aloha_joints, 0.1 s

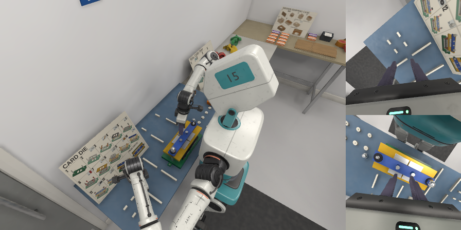R joints 123 15 -98 114 -60 79 79, 302 -2 1055, 0 0 -100, -26 97 0, 44. L joints 136 90 -123 128 98 -101 98, 312 385 1001, 0 0 -100, 87 -50 0, 50. Torso joints 373. Base. Camera 39 569 1896, 33 -57 -75, -86 -51 2
[2.381, 1.577, -2.143, 2.231, 1.711, -1.760, 1.716, 0.39, 2.151, 0.253, -1.707, 1.990, -1.042, 1.371, 1.380, 0.34, 0.373, 0.000, 0.000, 0.000]

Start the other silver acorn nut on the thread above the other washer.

[2.381, 1.575, -2.144, 2.232, 1.711, -1.760, 1.718, 0.39, 2.092, 0.363, -1.667, 2.065, -1.095, 1.435, 1.020, 0.34, 0.373, 0.000, 0.000, 0.000]
